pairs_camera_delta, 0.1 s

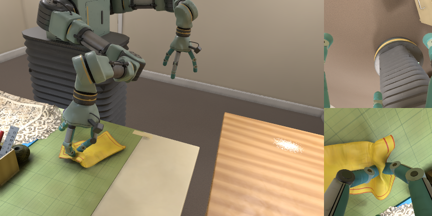R -242 119 699, -25 91 32, -95 -16 -28, 69, tips 0 -5 145, 11 7 146, -95 55 130. L 70 -170 1090, -11 86 51, -29 46 -84, 142, tips 0 82 147, 71 -41 147, -71 -41 147. Camera 1273, 10 -86 -50

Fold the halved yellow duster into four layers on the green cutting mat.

R: position x=+9 y=-15 z=+2 rotation rx=-9.5 ry=-3.4 rz=+6.3 grip=-15 thumb thumb_x=+0 thumb_y=+8 thumb_z=-4 index index_x=-13 index_y=-8 index_z=-6 middle middle_x=+1 middle_y=+0 middle_z=+0 | L: position x=+0 y=+0 z=+0 rotation rx=-0.1 ry=+0.0 rz=+0.0
